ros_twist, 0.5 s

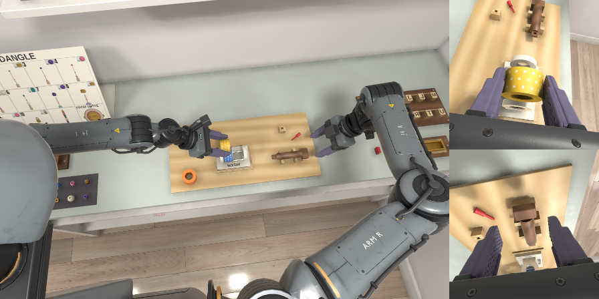R 447 -542 918, 0 42 -91, -100 -1 0, 60. L 467 -225 961, 0 -77 -64, -100 -1 1, 48. Base. Camera 139 -192 1752, 37 -4 -93, -12 -99 -1

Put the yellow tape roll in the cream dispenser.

right_twist: {linear: {x: -0.004, y: 0.023, z: -0.075}, angular: {x: 0.00, y: 0.00, z: -0.02}}
right_gripper: {position: 0.060}
left_twist: {linear: {x: -0.002, y: -0.070, z: -0.009}, angular: {x: 0.02, y: -0.02, z: 0.00}}
left_gripper: {position: 0.038}
cmd_vel: {linear: {x: 0.000, y: 0.000}, angular: {z: 0.000}}
